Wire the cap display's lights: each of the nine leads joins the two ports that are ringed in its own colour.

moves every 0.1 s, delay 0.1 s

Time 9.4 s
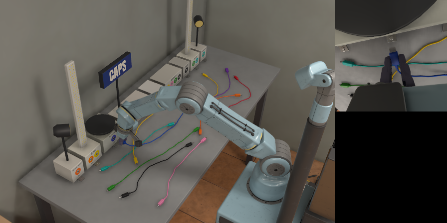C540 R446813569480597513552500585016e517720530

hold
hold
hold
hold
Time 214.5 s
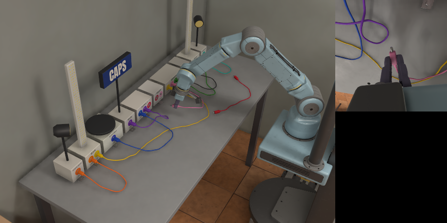C540 R507806626476597504520500598011e582706610

R490501525500519500500
R489506530500517500500
R489511536500513500500
R489514535500508500500
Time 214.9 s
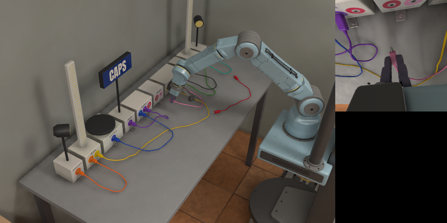C540 R503807638479597511547500588011e578711610

R489514531
R489509521
R490504512
R494501505
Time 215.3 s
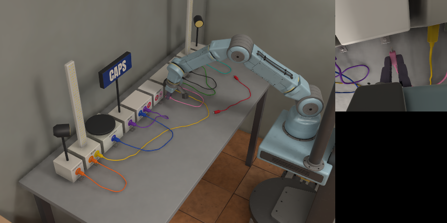C540 R498812651480597513553500585011e572720617

hold
hold
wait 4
R500500501
R499500502501500501500
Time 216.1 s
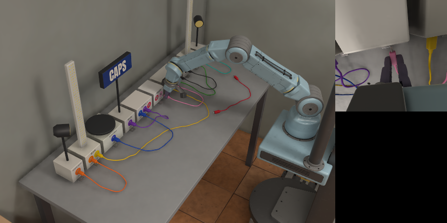C540 R496813652479597513553500585011e571721618

R498500502
R497500501
R497500502500500501500
R497500503
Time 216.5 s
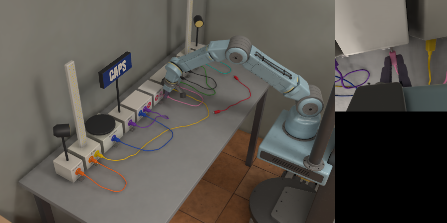C540 R496813653479597514553500585011e571721618

R497500502
R497500502
R497500502
R497500502
